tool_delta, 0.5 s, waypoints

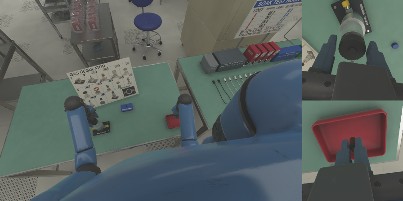R 183 845 349, 0 100 0, 98 0 22, 11. L -355 757 282, 0 100 0, -34 0 -94, 54. Base. Camera 916, 0 87 49, 100 0 0

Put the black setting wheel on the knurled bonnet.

R500500500500500500489 L500500501500500374500 B500500500
